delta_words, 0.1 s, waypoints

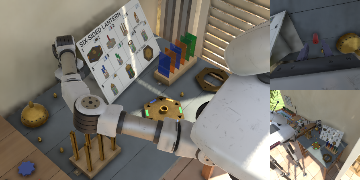R -243 1022 990, 0 100 0, -60 0 -80, 42. Base. Camera 1123, 1 72 69, 100 -1 0

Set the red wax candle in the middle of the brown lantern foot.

R down 30 tipaway 0 B499500500
